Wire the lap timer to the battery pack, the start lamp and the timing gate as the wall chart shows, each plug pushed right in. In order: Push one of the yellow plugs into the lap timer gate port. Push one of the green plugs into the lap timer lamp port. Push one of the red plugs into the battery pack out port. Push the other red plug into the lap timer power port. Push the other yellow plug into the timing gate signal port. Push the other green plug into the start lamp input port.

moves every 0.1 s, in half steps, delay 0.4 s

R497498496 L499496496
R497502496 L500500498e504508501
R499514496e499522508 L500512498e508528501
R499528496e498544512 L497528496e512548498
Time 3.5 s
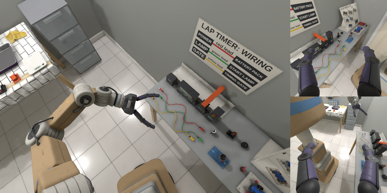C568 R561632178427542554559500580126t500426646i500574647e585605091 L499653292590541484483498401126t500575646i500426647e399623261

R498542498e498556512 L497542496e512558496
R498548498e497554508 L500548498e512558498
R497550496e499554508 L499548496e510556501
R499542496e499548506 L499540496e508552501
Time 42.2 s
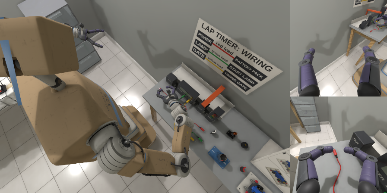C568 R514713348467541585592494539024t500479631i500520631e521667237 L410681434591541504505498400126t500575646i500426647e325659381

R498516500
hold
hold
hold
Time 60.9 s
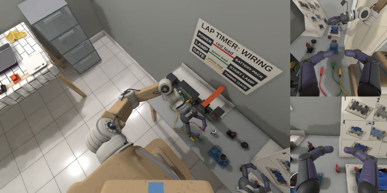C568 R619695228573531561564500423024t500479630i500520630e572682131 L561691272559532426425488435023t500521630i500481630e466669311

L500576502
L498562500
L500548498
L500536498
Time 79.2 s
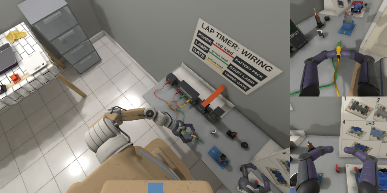C568 R619695228573531561564500423024t500479630i500520630e572682131 L555718271583544465461500408005t500511630i500489630e442681292

L503490538502460500500t500485490i500523485
L503498536500460500500t500483488i500525482
L503502534500460500500t500483487i500526481
L503506534502460500500
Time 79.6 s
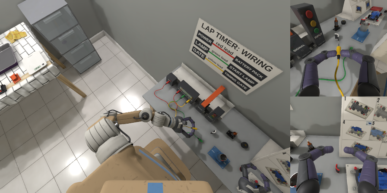C568 R619695228573531561564500423024t500479630i500520630e572682131 L556711279588544484483499401006t500511630i500489630e438683286

L505510532502460500500
L504514530502460500500
L506518527502460500500e544510427
L508520525500460500500
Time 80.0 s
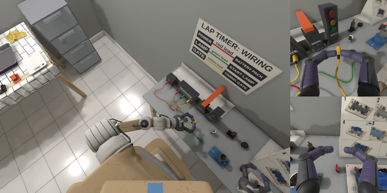C568 R619695228573531561564500423024t500479630i500520630e572682131 L557710288589544509511499401005t500511630i500489630e438687274

L510522525500460502500
L511524523502460502500e571498445
L515524522502460500500e573496459
L517520520502474500500
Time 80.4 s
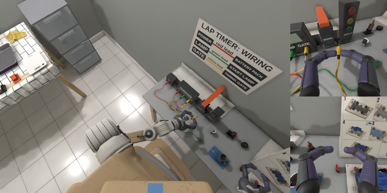C568 R619695228573531561564500423024t500479630i500520630e572682131 L558712296583544534538499407005t500511630i500489630e444689258

L517514518500488502500
L510506513t500484488i500524483
Lt500487491i500519488
Lt500491494i500514492
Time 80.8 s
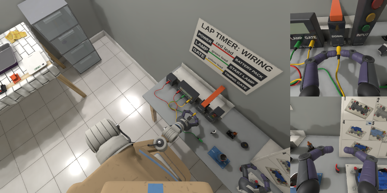C568 R619695228573531561564500423024t500479630i500520630e572683131 L560718303569544558565499424005t500511630i500489630e458689248

Lt500492495i500513493
hold
hold
L505498503503504495500
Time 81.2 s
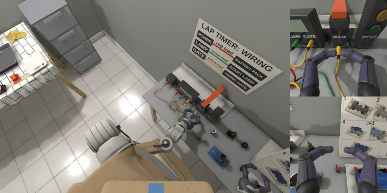C568 R619695228573531561564500423024t500479630i500520630e572683131 L563720305565544562569500427005t500511630i500489630e463689248

L507498505505506493500
L507498507
L507498507
L507498505
L505498505
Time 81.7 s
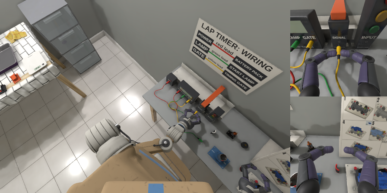C568 R619695227573531561564500423024t500479630i500520630e572683131 L564720306567542561568500426005t500512630i500489630e463689248

L505498505
L507498507t500490493i500515491
L509496509t500488492i500518489
L511496508t500486491i500520487
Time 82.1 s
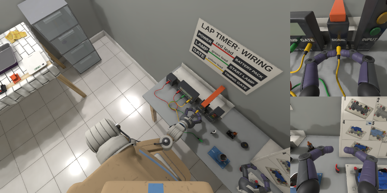C568 R619695228573531561564500423024t500479630i500520630e572683131 L565720307568541561567500426006t500512630i500489630e463689250

L509496509t500485490i500522485
L509496509t500483488i500525482
L512496510
L514494510i500526482
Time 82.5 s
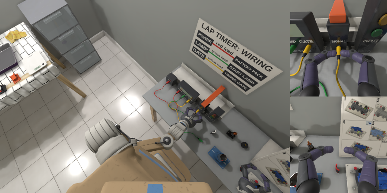C568 R619695228573531561564500423024t500479630i500520630e572683131 L567720308568541561567500426006t500511630i500489630e465689251

L512494510
L509494509
L509496509
hold
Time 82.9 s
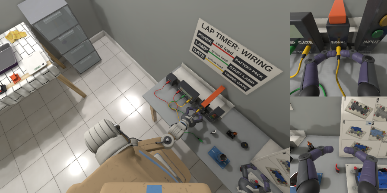C568 R619695227573531561564500423024t500479630i500520630e572683131 L567720309568541561567500426006t500511629i500489629e466689252

L512498510
hold
L507498507
L505498505
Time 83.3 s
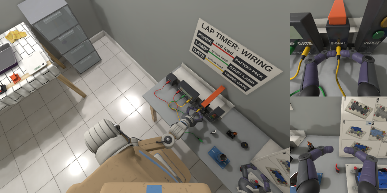C568 R619695227573531561564500423024t500479630i500520630e572683131 L568720309568541561567500426006t500511629i500489629e467689252

L505498503
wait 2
L500498502
L498498498t500487491i500521487
Lt500495497i500508496
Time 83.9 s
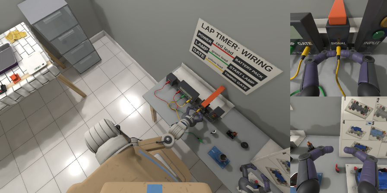C568 R619695227573531561564500423024t500479630i500520630e572683131 L568720309568541561567500426006t500511629i500489629e466689252

Lt500501500i500499500
Lt500503500i500498500
Lt500505500i500495500
Lt500506500i500495500
Lt500504500i500495501
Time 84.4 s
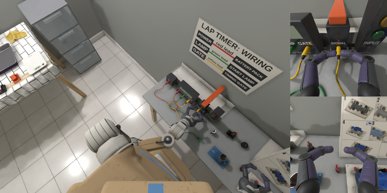C568 R619695228573531561564500423024t500479630i500520630e572683131 L568720309568541561567500426006t500511630i500489630e466689252

Li500497501
hold
hold
hold
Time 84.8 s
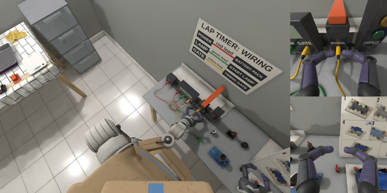C568 R619695228573531561564500423024t500479630i500520630e572683131 L568721309568541561567500426013t500515630i500486630e466689252

hold
L493478493t500502500i500498500
L490462483500504500500
L488456473500516500500
L488460469500528500500e450506529
L487468465500536500500
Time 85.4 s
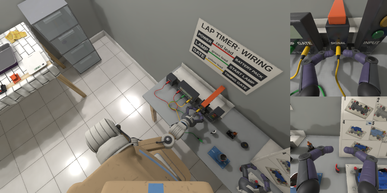C568 R619695228573531561564500423024t500479630i500520630e572683131 L568721309568541561567500426019t500518630i500482631e466689251

L489474465500538500500
L493480465500538500500
L495484462500538500500
L495488464500538500500
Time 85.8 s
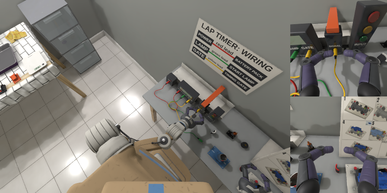C568 R619695227573531561564500423024t500479630i500520630e572682131 L566714305572541555561500421023t500520630i500480631e460690252

L495490464500538500500
L495494464500540500500
L497496464500540500500
L499500466500540500500
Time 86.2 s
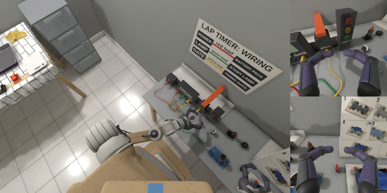C568 R619695228573531561564500423024t500479630i500520630e572682131 L565708295585542532535500406023t500520630i500480631e449690263

L499502466500540500500
L499504466498540502500
L499506466498540502500
L501508467498540502500
